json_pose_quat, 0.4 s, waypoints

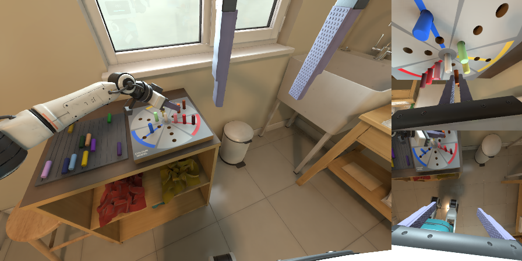R 342 -147 324, 0 0 -100, 0 -100 0, 128. L 693 -2 61, 43 -57 -70, 80 60 0, 13. Base. Camera 150 -12 449, 70 -10 -71, -15 -99 0
{"right": {"position": [0.342, -0.147, 0.324], "rotation": [0.000, -1.000, 0.000, 0.000], "gripper": 0.128}, "left": {"position": [0.693, -0.002, 0.061], "rotation": [0.346, 0.415, 0.824, -0.173], "gripper": 0.013}, "base": [0.000, 0.000, 0.000]}

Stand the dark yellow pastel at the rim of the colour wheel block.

{"left": {"position": [0.693, -0.001, 0.059], "rotation": [0.344, 0.415, 0.824, -0.173], "gripper": 0.024}}
